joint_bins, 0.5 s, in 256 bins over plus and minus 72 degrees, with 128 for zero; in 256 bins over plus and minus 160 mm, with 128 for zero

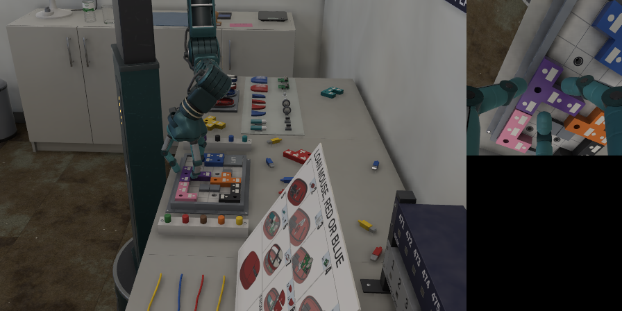R joints 99 15 85 -40 -105 -88, -44 -355 48, 1 0 -100, 94 -35 1, 44, tips 0 -31 152, 26 15 152, -26 15 152. Torso joints 756. Base. Camera -278 -1464 687, 27 84 -47, 95 -30 0

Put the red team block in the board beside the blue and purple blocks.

120 129 136 126 121 122 139 128 114 128 141 135 128 115 135 128 128 128 128 128
